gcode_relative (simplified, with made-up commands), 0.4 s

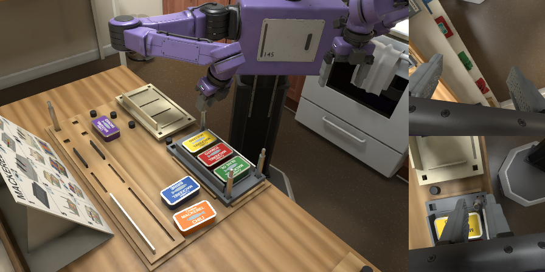R 301 -279 142, -29 -23 -93, -61 79 -1, 28. L 345 97 258, 0 0 -100, 0 100 0, 94. Base. Camera 1132 -341 757, -74 6 -67, 4 100 4

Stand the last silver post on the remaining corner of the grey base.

T1 G91 G1 X37.0 Y-64.8 Z27.6 A2.0 B-2.1 C0.0 S27.6
